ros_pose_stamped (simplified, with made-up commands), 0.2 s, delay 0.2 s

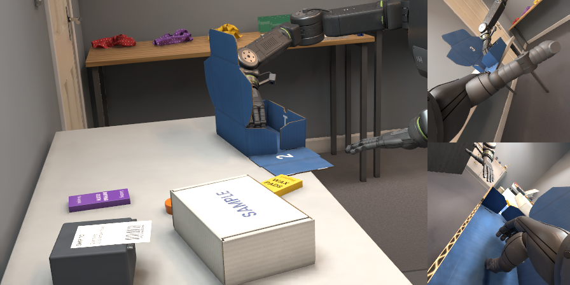R 572 -5 820, 0 16 -99, -1 99 16, 48, tips 13 9 104, 17 70 105, 3 70 105, -10 70 102, -23 72 91. L 351 297 800, 19 -20 -96, -65 70 -28, 81, tips 103 -1 27, 23 -121 81, 4 -129 86, -15 -122 82, -34 -103 72. Base. Camera 829 1513 1270, -9 -95 -29, -99 11 -7
right_pose: {position: {x: 0.5716, y: -0.0051, z: 0.8196}, orientation: {x: -0.004, y: 0.997, z: 0.081, w: 0.001}}
right_gripper: {position: 0.0478}
right_thumb: {thumb_x: 0.0128, thumb_y: 0.0093, thumb_z: 0.1041}
right_index: {index_x: 0.0174, index_y: 0.0697, index_z: 0.1052}
right_middle: {middle_x: 0.0031, middle_y: 0.0698, middle_z: 0.1053}
right_ring: {ring_x: -0.0102, ring_y: 0.0698, ring_z: 0.1019}
right_little: {little_x: -0.0228, little_y: 0.0721, little_z: 0.0915}
left_pose: {position: {x: 0.3507, y: 0.2967, z: 0.7995}, orientation: {x: -0.362, y: 0.922, z: -0.130, w: 0.051}}
left_gripper: {position: 0.0806}
left_thumb: {thumb_x: 0.1027, thumb_y: -0.0013, thumb_z: 0.0267}
left_index: {index_x: 0.0226, index_y: -0.1211, index_z: 0.0811}
left_middle: {middle_x: 0.0035, middle_y: -0.1286, middle_z: 0.0857}
left_ring: {ring_x: -0.0148, ring_y: -0.1218, ring_z: 0.0816}
left_little: {little_x: -0.0339, little_y: -0.1028, little_z: 0.0719}
base: {forward: 0.0000, left: 0.0000, turn_left: 0.000}

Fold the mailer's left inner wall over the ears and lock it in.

right_pose: {position: {x: 0.5717, y: -0.0041, z: 0.8084}, orientation: {x: -0.005, y: 0.996, z: 0.086, w: 0.000}}
right_gripper: {position: 0.0490}
right_thumb: {thumb_x: 0.0126, thumb_y: 0.0082, thumb_z: 0.1044}
right_index: {index_x: 0.0174, index_y: 0.0693, index_z: 0.1052}
right_middle: {middle_x: 0.0032, middle_y: 0.0702, middle_z: 0.1051}
right_ring: {ring_x: -0.0101, ring_y: 0.0700, ring_z: 0.1019}
right_little: {little_x: -0.0228, little_y: 0.0723, little_z: 0.0914}
left_pose: {position: {x: 0.3520, y: 0.2988, z: 0.7949}, orientation: {x: -0.362, y: 0.922, z: -0.127, w: 0.051}}
left_thumb: {thumb_x: 0.1026, thumb_y: -0.0005, thumb_z: 0.0263}
left_index: {index_x: 0.0228, index_y: -0.1220, index_z: 0.0798}
left_middle: {middle_x: 0.0036, middle_y: -0.1286, middle_z: 0.0862}
left_ring: {ring_x: -0.0146, ring_y: -0.1214, ring_z: 0.0818}
left_little: {little_x: -0.0340, little_y: -0.1028, little_z: 0.0720}
